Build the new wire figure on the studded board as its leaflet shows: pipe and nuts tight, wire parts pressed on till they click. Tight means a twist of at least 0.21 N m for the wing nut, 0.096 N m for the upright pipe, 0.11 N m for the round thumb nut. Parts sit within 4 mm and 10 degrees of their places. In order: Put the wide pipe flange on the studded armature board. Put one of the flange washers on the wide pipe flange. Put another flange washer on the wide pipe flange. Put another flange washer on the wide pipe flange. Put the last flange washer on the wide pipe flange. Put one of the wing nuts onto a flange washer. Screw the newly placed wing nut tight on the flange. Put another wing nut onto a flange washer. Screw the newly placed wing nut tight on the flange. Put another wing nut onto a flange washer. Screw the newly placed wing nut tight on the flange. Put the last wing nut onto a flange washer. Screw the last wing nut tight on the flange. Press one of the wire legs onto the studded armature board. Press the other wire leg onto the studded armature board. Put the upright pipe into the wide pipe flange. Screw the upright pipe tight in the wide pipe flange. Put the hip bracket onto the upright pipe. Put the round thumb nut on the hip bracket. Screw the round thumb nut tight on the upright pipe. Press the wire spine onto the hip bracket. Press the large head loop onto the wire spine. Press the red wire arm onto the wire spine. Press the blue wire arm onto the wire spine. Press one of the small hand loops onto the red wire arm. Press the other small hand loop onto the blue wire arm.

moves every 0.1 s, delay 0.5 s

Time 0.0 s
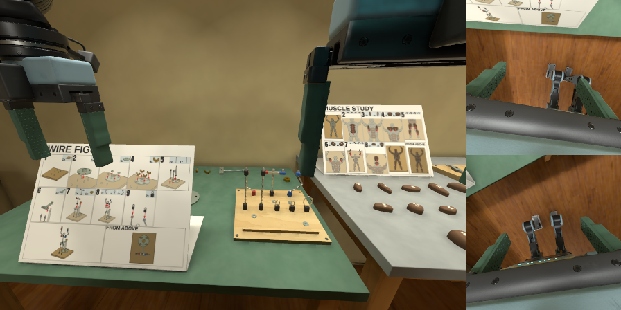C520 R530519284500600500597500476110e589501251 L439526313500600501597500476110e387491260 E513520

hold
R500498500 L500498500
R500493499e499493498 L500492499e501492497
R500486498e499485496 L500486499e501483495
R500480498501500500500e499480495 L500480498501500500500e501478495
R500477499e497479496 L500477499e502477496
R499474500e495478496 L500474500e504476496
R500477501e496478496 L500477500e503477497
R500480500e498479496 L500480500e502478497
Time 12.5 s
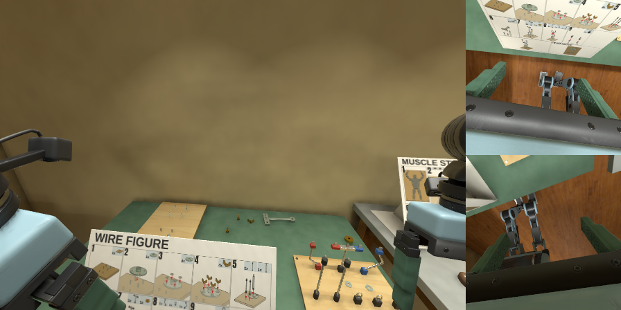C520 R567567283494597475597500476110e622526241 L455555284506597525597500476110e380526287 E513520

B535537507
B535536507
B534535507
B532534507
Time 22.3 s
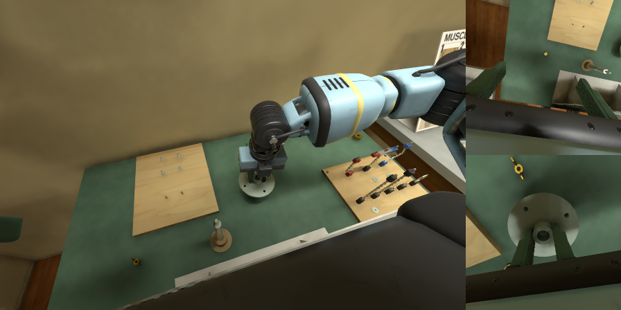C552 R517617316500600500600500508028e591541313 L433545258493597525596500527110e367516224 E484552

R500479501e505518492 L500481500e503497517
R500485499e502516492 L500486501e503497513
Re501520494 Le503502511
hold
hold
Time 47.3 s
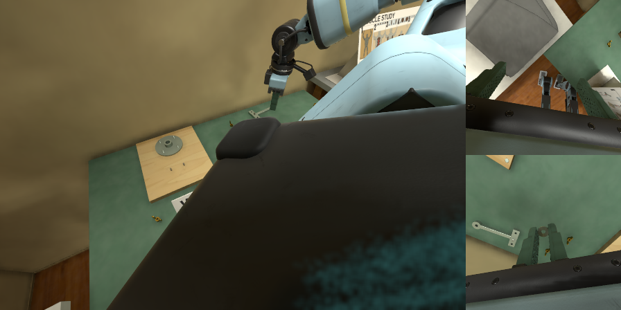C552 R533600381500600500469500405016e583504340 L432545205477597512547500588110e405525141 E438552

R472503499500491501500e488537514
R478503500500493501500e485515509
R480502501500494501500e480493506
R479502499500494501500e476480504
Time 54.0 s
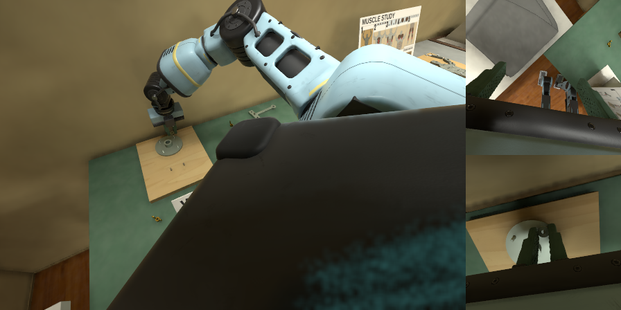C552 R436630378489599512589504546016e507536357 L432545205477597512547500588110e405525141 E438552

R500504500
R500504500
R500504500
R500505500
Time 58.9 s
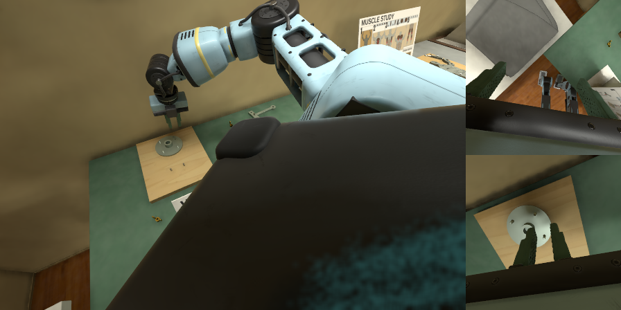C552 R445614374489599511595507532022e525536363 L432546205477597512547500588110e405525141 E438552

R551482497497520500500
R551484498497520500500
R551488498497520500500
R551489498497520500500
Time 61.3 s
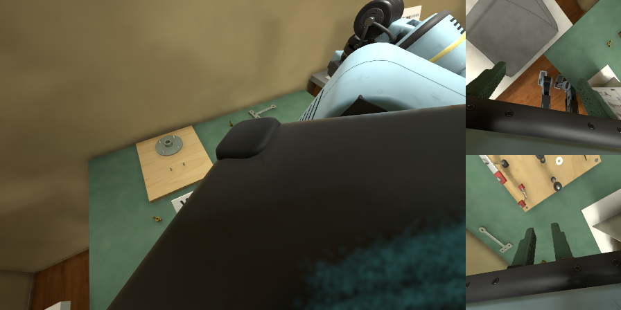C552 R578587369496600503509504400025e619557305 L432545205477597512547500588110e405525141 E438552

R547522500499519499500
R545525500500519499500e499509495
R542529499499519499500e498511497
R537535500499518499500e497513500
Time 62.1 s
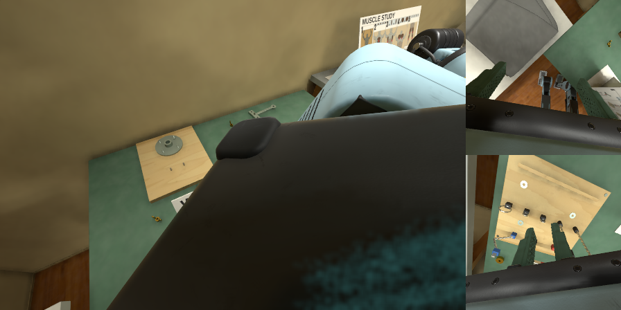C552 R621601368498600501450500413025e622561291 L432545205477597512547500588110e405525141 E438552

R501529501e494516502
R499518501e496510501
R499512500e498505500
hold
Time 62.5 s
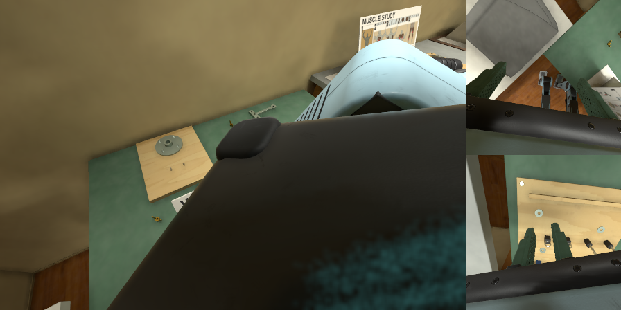C552 R636618367499600500430499429025e620567292 L432545205477597512547500588110e405525141 E438552

R500502500
hold
hold
hold
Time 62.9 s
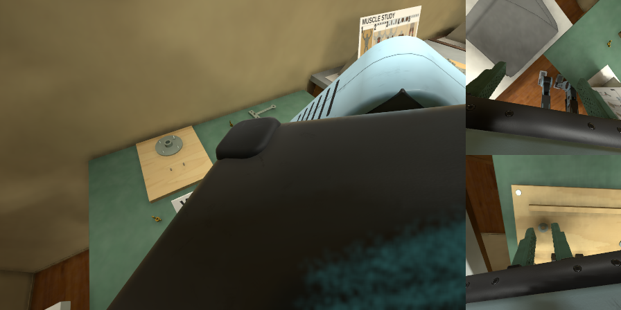C552 R637632368500600500427499432025e618573293 L432545205477597512547500588110e405525141 E438552

R499501502
R498502504
R497503504
R498504503
R500505501
R500505500
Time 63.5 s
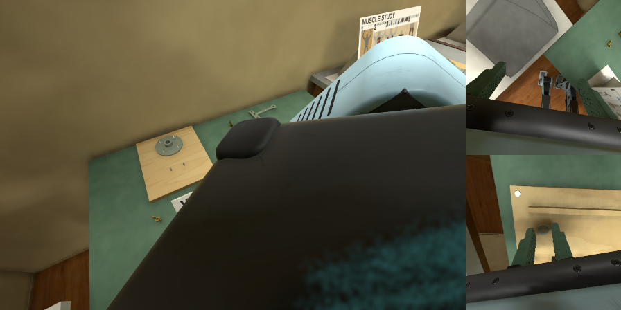C552 R637634368500600500427500432025e618573293 L432545205477597512547500588110e405525141 E438552

R500505500
R500505500
R500504500
R500503500
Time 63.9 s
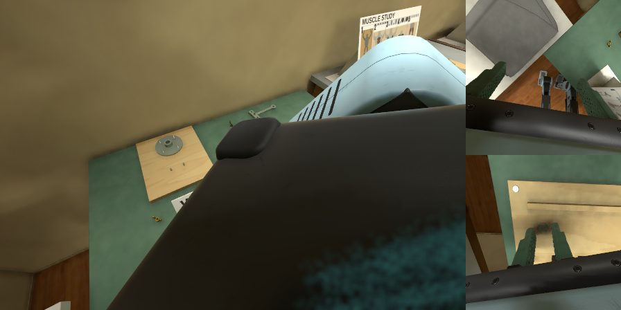C552 R636635369500600500427500432025e617574294 L432545205477597512547500588110e405525141 E438552

R500500500
hold
hold
hold
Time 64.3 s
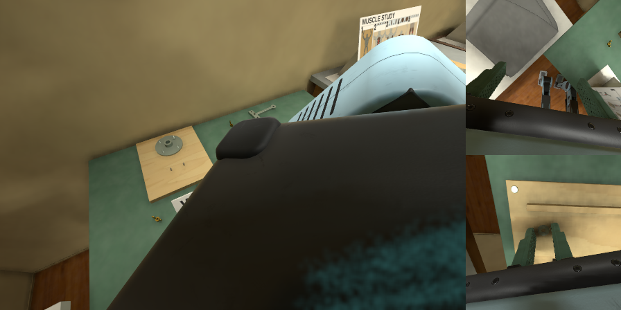C552 R636637369500600500427500432025e617575295 L432545205477597512547500588110e405525141 E438552

hold
hold
hold
R500501500500500499497
hold
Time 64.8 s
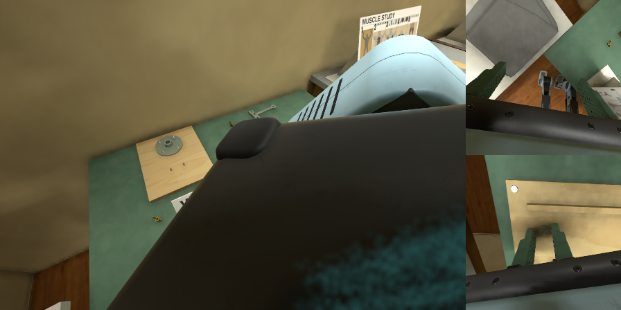C552 R636637369500600500427500432025e617575295 L432545205477597512547500588110e405525141 E438552

R500501499500500500497
hold
R500501500500500500497
hold
R500501500500500500497
hold
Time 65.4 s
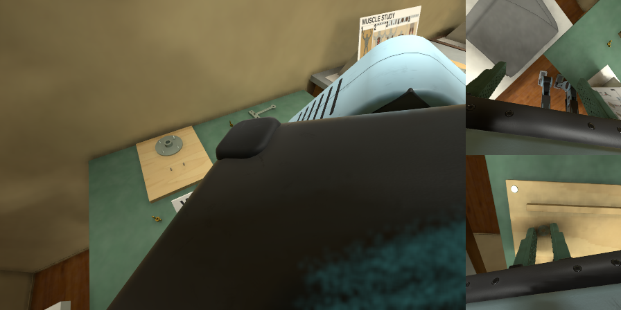C552 R636637369501600500427500432019e617575294 L432545205477597512547500588110e405525141 E438552

hold
R500498500
R500494500
R500483501
R500472501
R499464501500499500500
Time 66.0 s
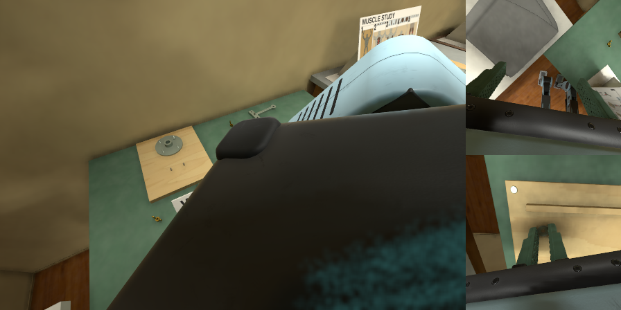C552 R636637369500600500427500432016e617575294 L432545205477597512547500588110e405525141 E438552

R495461501500497500500e505485499
R483464504500494500500e504487501
R470469508500491500500e502491505
R461476511500485500500
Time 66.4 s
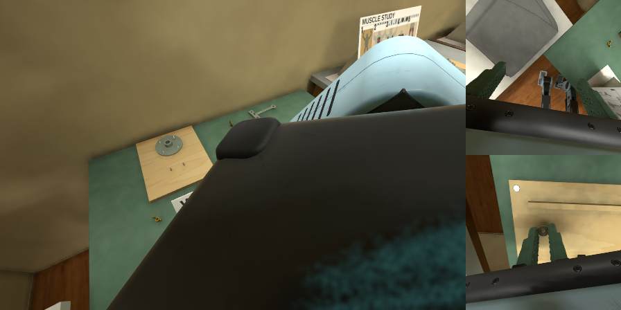C552 R636632369501600500427500432016e618573294 L432545205477597512547500588110e405525141 E438552

R455482513500480501500
R452486513499478500500
R451489512499478500500
R450491511500479501500
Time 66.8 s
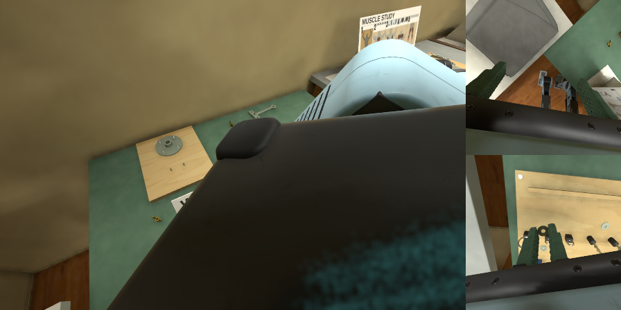C552 R631616370501600500432501427016e620566293 L432545205477597512547500588110e405524141 E438552

R449492511500479501500e494500521
R449493510500478500500e492499525
R449495509500478500500e491497526
R449496508500478500500e489497528
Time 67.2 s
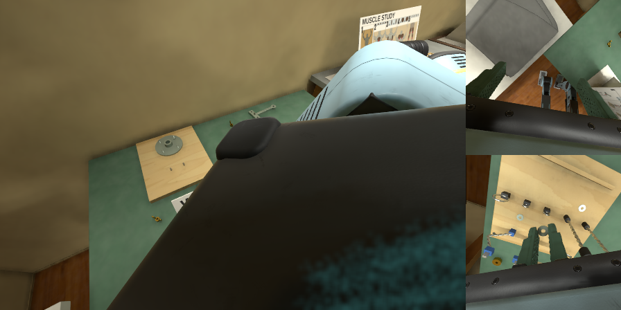C552 R611608376501600500457501410016e620563298 L432545205477597512547500588110e405525141 E438552

R449496507500478501500
R449497506499478501500
R448498505500479500500
R448499504500479500500
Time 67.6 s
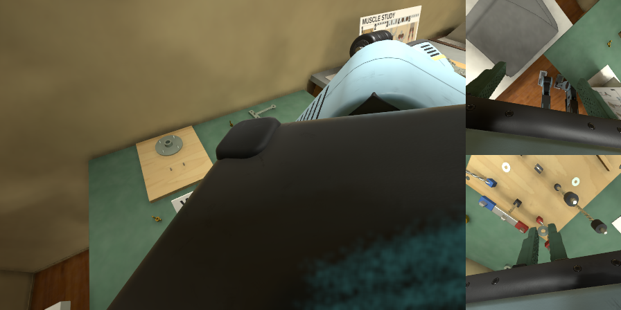C552 R588605380501600500488500401016e617562308 L432545205477597512547500588110e405525141 E438552

R448499502500478501500
R448500501500478501500
R449501500500479500500
R449501499500479500500
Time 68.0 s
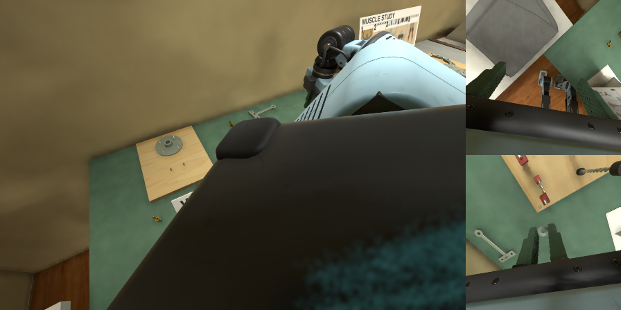C552 R566603383501600500522500403016e612560320 L432545205477597512547500588110e405525141 E438552

R448502497500478501500
R448503496500478501500
R448503495500478500500
R449504494500479500500
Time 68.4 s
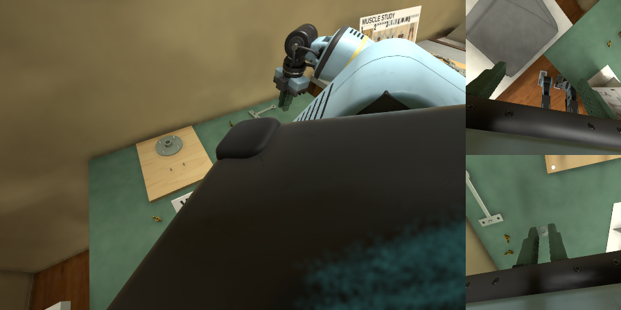C552 R542603384501600500553500415016e603557334 L432545205477597512547500588110e405525141 E438552

R449504493500479501500
R450505492499479501500
R450506491500478500500
R450507489500478500500
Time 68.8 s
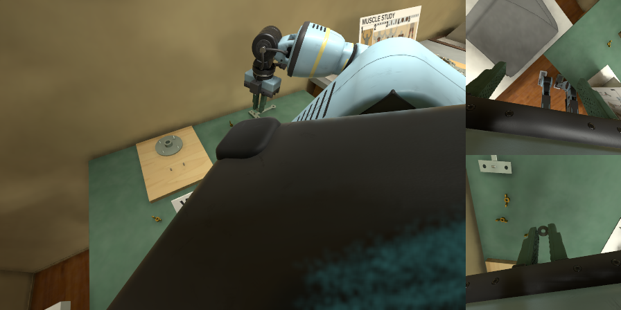C552 R519604383501600500578500438016e590552347 L432545205477597512547500588110e405525141 E438552

R450508488500478501500e454491512 Le500500499
R451509488500478501500e453494509
R451511487500479501500e452497505
R451512487500479501500e451497503
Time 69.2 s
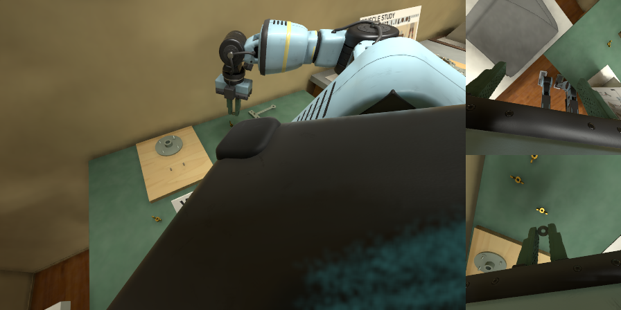C552 R494607379501600500596499471016e568543360 L432545205477597512547500588110e405525141 E438552

R452515486500478500500e450493499
R454517485500478500500
R456520485500479501500e451499493
R462526488500484501500e455504491
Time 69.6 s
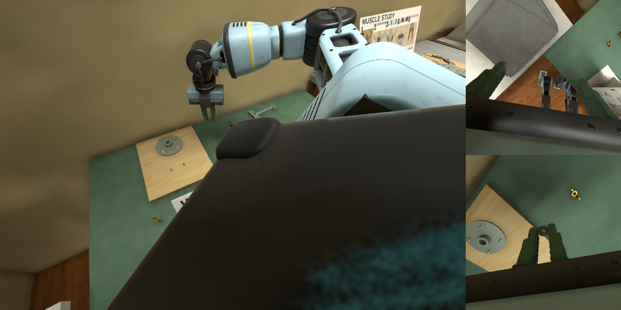C552 R475611374501600500600499500016e552540363 L432545205477597512547500588110e405525141 E438552

R469527491500489501500e464509491
R483523494500493501500
R494517498
R498507500500499501500
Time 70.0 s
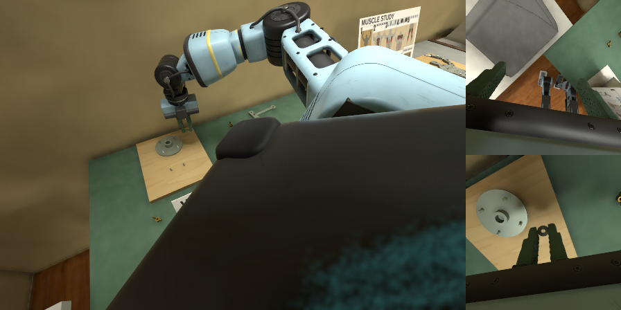C552 R454618368501600499594499533016e529538363 L432545205477597512547500588110e405525141 E438552

hold
hold
hold
R501500500
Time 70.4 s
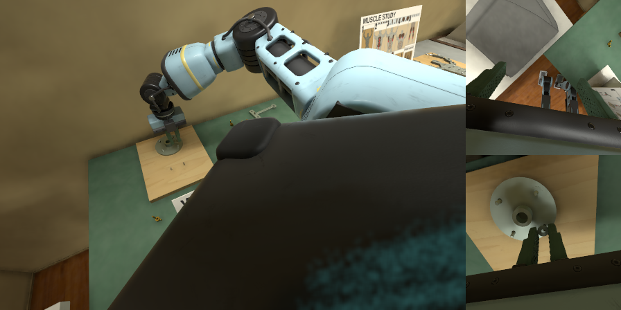C552 R443628364500600499588500547016e514540360 L432544205477597512547500588110e405524141 E438552

R502500498
R504501497
R504501498
R502502499
R500503499
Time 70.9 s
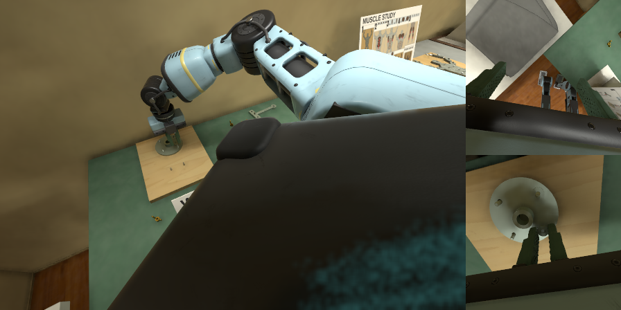C552 R443629364500600499588500548016e513541360 L432544205477597512547500588110e405524141 E438552

R500504500
R500504500
R500505500
R500506500
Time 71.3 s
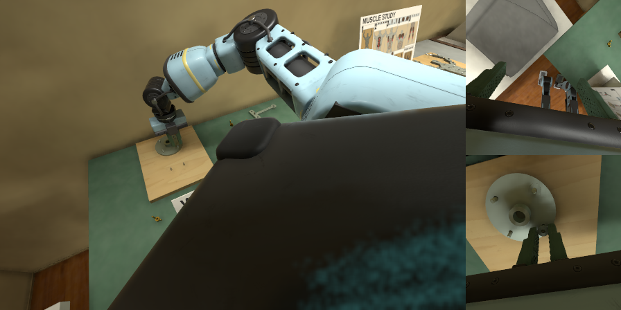C552 R444629363500600499588500548016e514541360 L432544205477597512547500588110e405524141 E438552

R500506500
R500505500
R500504500
R500503500
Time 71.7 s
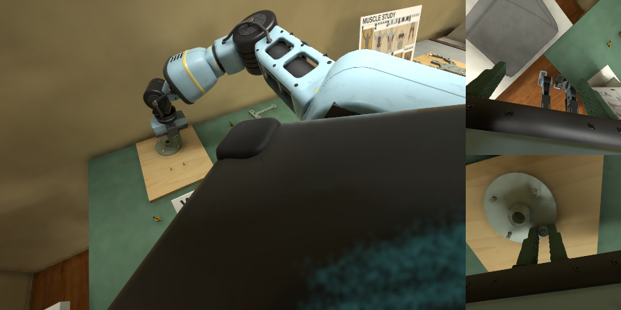C552 R444631363500600499588500548016e514542360 L432544205477597512547500588110e405524141 E438552

R500503500
R500503500
R500500500
hold
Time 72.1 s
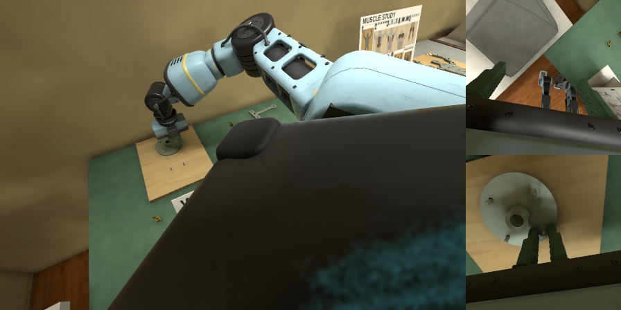C552 R444634363500600499588500548016e513543360 L432544205477597512547500588110e405524141 E438552

hold
hold
hold
hold
R500500500500500500506
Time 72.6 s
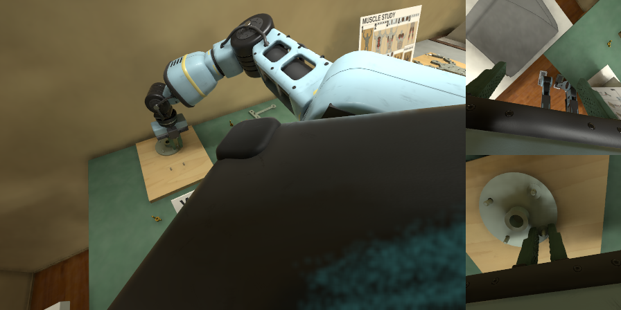C552 R444634363500600499588500548016e513543360 L432544205477597512547500588110e405524141 E438552

hold
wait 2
R500497500
R500490500
R501483500500501500500
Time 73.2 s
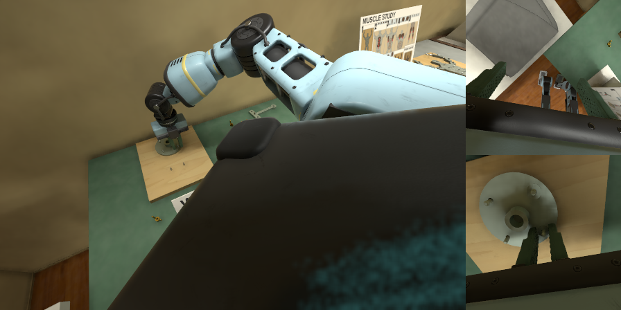C552 R444634363500600499588500548022e513543360 L432544205477597512547500588110e405524141 E438552

R502477500500505500500
R506472501500510499500
R513467502500515500500
R523467504500518500503
R532472505500519499500e539491507
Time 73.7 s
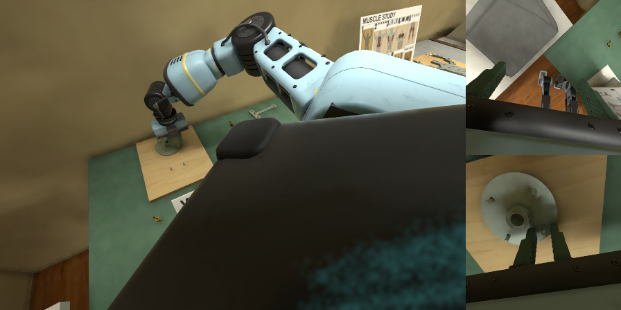C552 R444632363500600499588500548022e513542360 L432544205477597512547500588110e405524141 E438552

R539480506500520499500
R542487507500520500500
R541491506500519500500
R538493505499516499500
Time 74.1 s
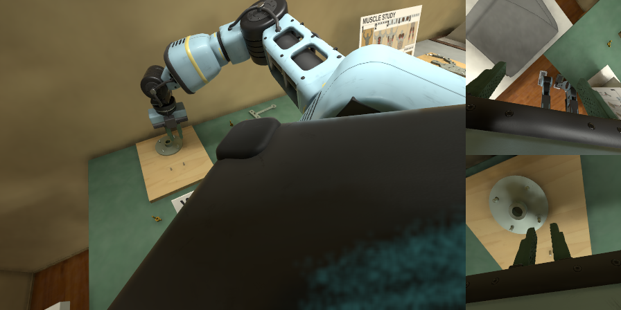C552 R447620364500600500594500534022e519535361 L432544205477597512547500588110e405524141 E438552

R531494505500513499500
R520496503500508500500
R511498502500503500500
hold
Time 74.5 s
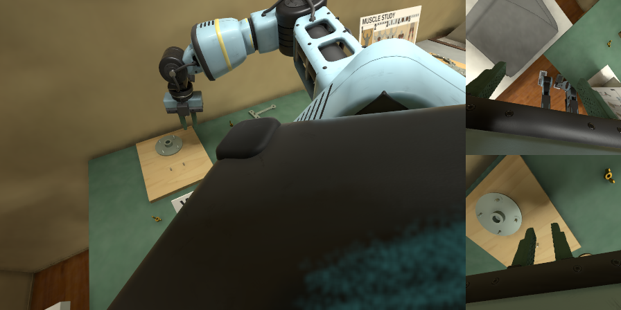C552 R463610366500600500600500505025e538533364 L432545205477597512547500588110e405525141 E438552

R501500500
hold
hold
hold
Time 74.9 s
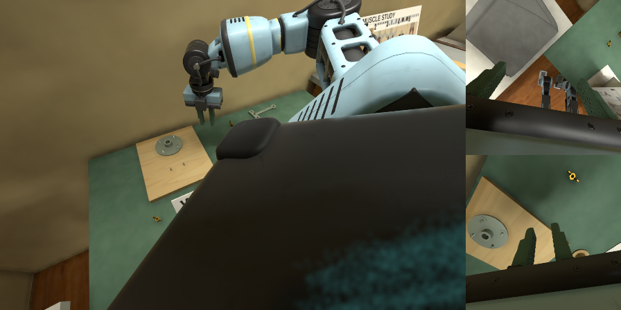C552 R477608368500600500599500485025e552535363 L432545205477597512547500588110e405525141 E438552

Re497493499
Re495488499
R499499500e495484498
Re494483498
Re493484498
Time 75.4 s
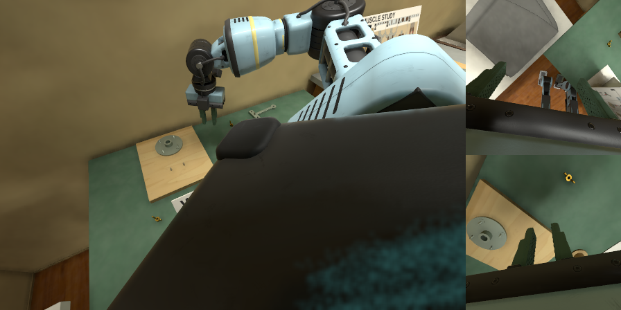C552 R478607368500600500599500484025e553535363 L432545205477597512547500588110e405524141 E438552

Re492481497
Re491480496
R500500499e489479495
Re487475493
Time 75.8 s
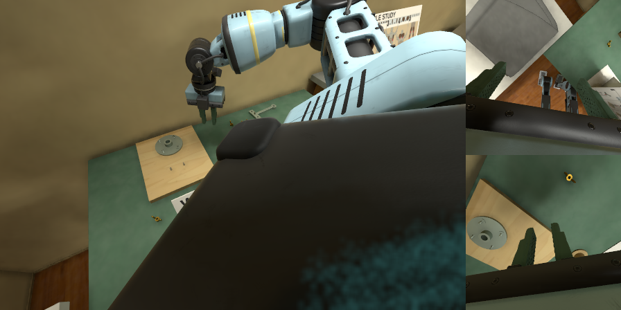C552 R478607368500600500599500484025e552530362 L432544205477597512547500588110e405524141 E438552

Re486475492
Re485478492
Re484478491
hold
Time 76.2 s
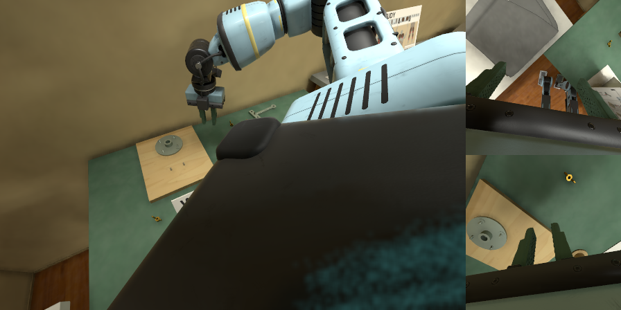C552 R478607368500600500599500484025e549522361 L432544205477597512547500588110e405524141 E438552

Re495496498
hold
R500500501
hold
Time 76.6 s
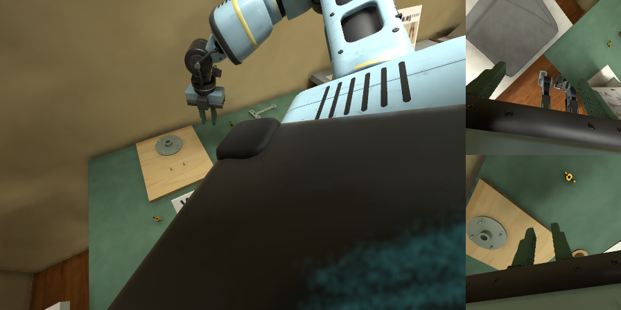C552 R478607368500600500599500484025e543512358 L432544205477597512547500588110e405524141 E438552

R501500500
R513497502500503500500
R529493505500507500500
R541490507500514500500e541496494
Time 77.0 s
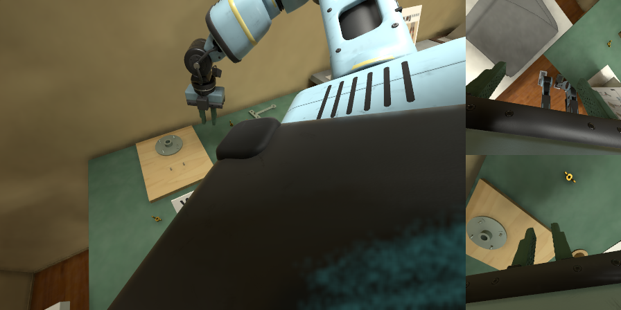C552 R478607368500600500599500484025e540508356 L432544205477597512547500588110e405524141 E438552

R548490507500520500500e544493489
R550490507500524500500e542489484
R551490507499525499500e536484480
R552490508499525499500
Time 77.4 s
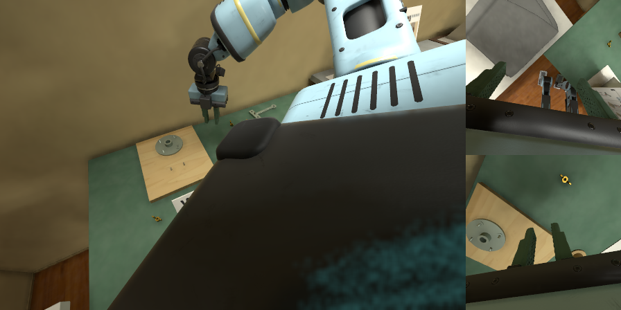C552 R482606369500600500598500481025e543508356 L432544205477597512547500588110e405524141 E438552

R553490509500526499500
R553491509500526499500
R552491509500525499500
R552493509500525499500
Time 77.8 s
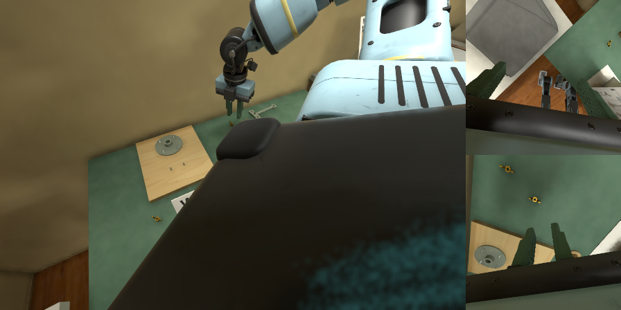C552 R503601372499600500587501451025e562505351 L432544205477597512547500588110e405524141 E438552

R553494509500525499500
R552494509500525499500
R552495509500525499500
R552497509500525499500
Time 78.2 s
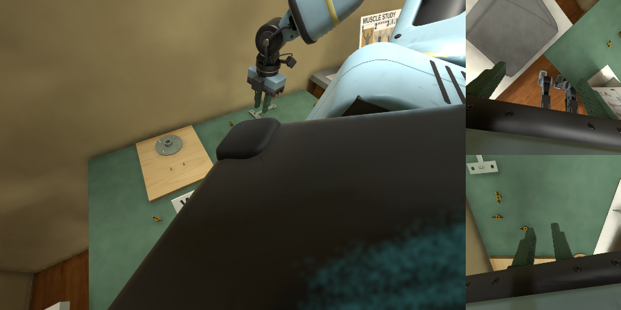C552 R527597376499600500562500422025e575497340 L432544205477597512547500588110e405524141 E438552

R553499509500526499500
R553500509500525499500
R552502508500525500500
R552504508501525500500
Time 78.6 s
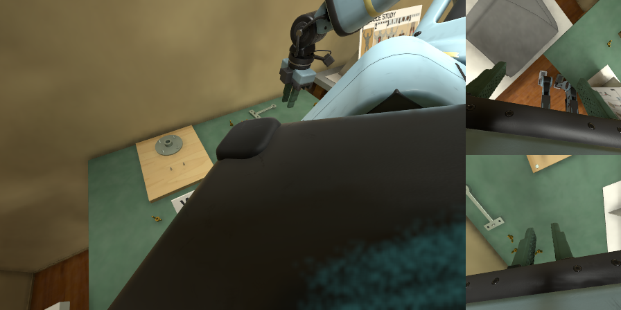C552 R550594379500600500528500404025e582492331 L432544205477597512547500588110e405524141 E438552

R552507509501525499500
R552511509500525499500
R550515508500525500500
R548520508500525499500
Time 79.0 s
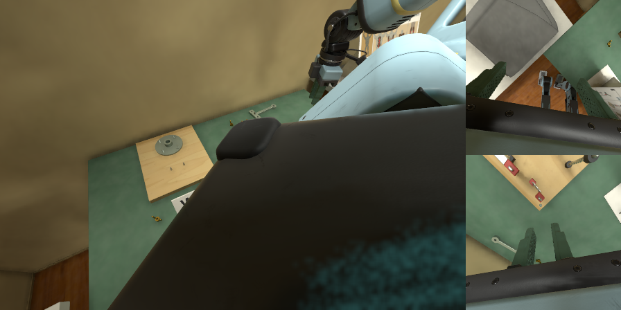C552 R573594383500600500489500401025e587491325 L432544205477597512547500588110e405524141 E438552

R544526508500525499500
R538534507500526500500
R531540505500525500500
R522545504500520499500
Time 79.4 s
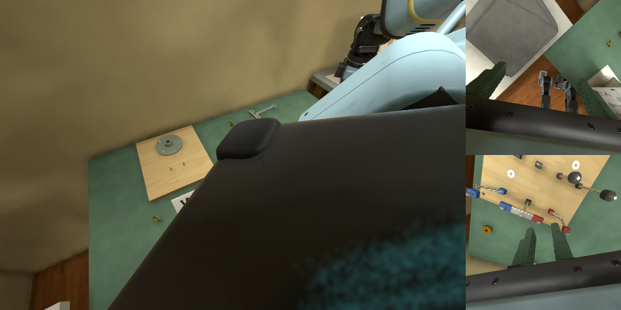C552 R596598387500600500451500413025e592496325 L432544205477597512547500588110e405524141 E438552

R512546503501514499500
R504537501501508499500
R501526500
R500516500
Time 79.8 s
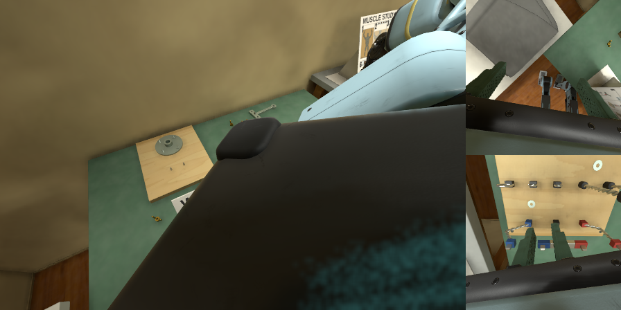C552 R615611390499600500421499438025e596507331 L432544205477597512547500588110e405524141 E438552

R499511500500500500500
hold
R500502500
R500500500
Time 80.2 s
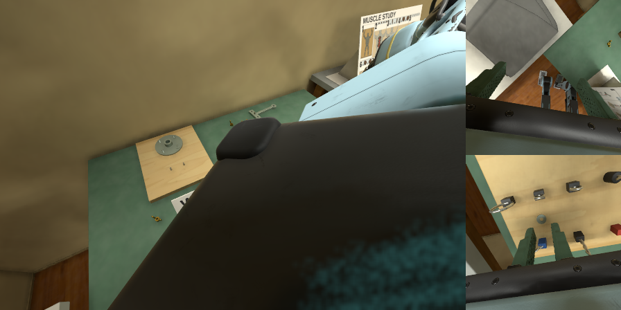C552 R620628390500600500411500454025e596520338 L432544205477597512547500588110e405524141 E438552

hold
hold
Re506502495
Re511504491
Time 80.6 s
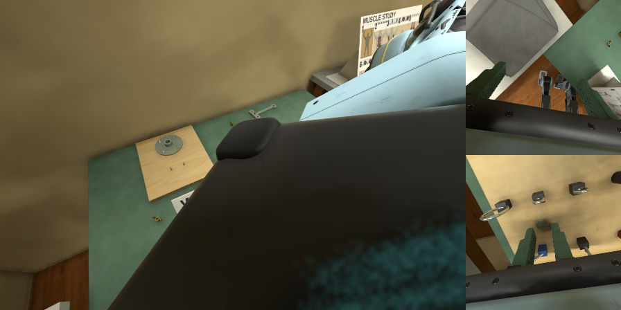C552 R620632390500600500411500454025e596524340 L432544205477597512547500588110e405524141 E438552

Re513506489
Re513507489
Re513508488
Re513510488
R500499500e512510488
Re512512488
